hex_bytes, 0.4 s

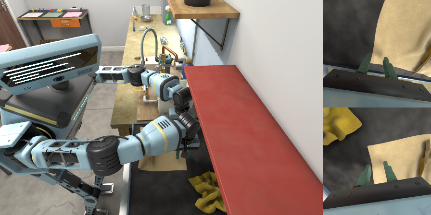R 98 719 474, -1 100 0, -100 -1 -7, 36. L 96 717 638, 0 100 0, -100 0 -6, 36. Base. Camera 746, 0 67 74, 100 0 0

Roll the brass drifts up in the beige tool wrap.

82C7ED883800800800AB98267FB88F800800800AC8800800800
